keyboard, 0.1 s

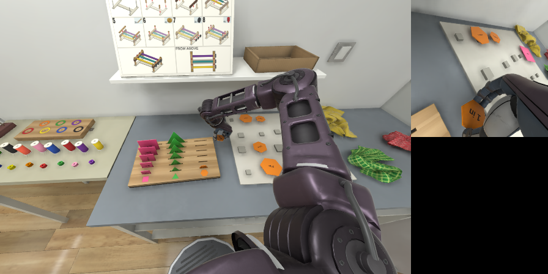R 72 490 455, -12 99 -9, 88 15 45, 38, tips 12 13 104, 20 64 105, 5 65 105, -9 35 49, -18 34 45. Base. Head -28 47. Camera 555, 0 73 68, 100 0 0

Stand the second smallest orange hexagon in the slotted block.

> a5 f3 s10 e4 x15
